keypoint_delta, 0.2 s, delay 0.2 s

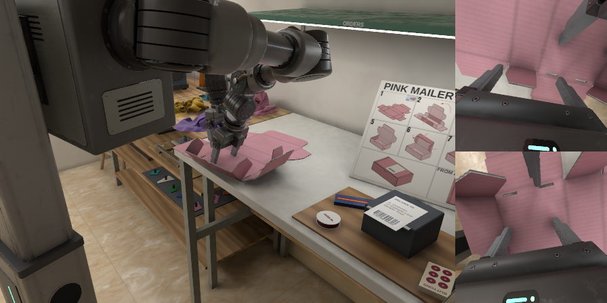R -21 508 1044, -25 94 24, 70 0 71, 84. L -17 494 1162, 13 99 -5, -71 5 -70, 110. Base. Camera 526, -1 42 91, 100 2 0

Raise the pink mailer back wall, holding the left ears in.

R501509501497500495502500502 L498502502495500502495501503 B500500500
